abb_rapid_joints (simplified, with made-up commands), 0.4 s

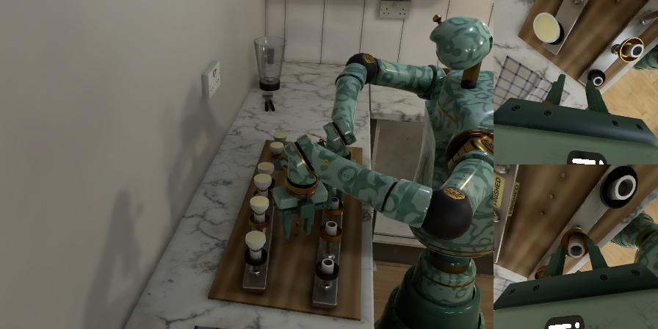R joints 116 -18 -109 76 140 -85 149, 377 155 1040, 0 0 -100, -62 -78 0, 41. L joints 123 71 -108 99 139 -111 1, 452 402 1116, 5 -9 -99, -89 -45 0, 40. Torso joints 360. Base. Camera 373 1304 1821, 18 -84 -51, -98 -20 -1
T_ROB_R: MoveAbsJ [115.6,-17.8,-109.2,75.9,140.2,-84.9,149.4], v10, fine, tool0;
T_ROB_R: g_MoveTo 40.5;
T_ROB_L: MoveAbsJ [122.6,71.0,-108.0,99.4,138.9,-110.8,0.7], v10, fine, tool0;
T_ROB_L: g_MoveTo 39.5;
Set_torso [360.2];
Set_base [0.0,0.0,0.0];

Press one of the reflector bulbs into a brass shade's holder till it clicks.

T_ROB_R: MoveAbsJ [116.2,-17.7,-108.8,75.9,141.0,-85.5,149.5], v10, fine, tool0;
